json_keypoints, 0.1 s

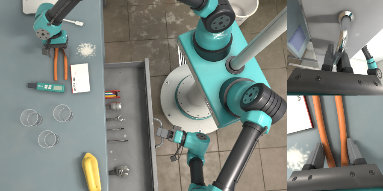R 686 -344 174, 16 45 -88, 94 -34 0, 53. L 414 143 51, 78 -63 -6, 5 -3 100, 11. Camera 519 184 1374, -8 -17 -98, -92 39 1
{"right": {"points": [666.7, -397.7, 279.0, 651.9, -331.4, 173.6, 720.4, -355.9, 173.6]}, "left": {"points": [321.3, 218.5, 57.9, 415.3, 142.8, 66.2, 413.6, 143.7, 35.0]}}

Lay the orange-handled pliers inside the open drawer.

{"right": {"points": [666.7, -397.6, 285.0, 656.5, -333.0, 179.6, 715.7, -354.2, 179.6]}, "left": {"points": [317.2, 220.4, 57.7, 410.5, 144.3, 59.8, 409.5, 145.2, 39.5]}}
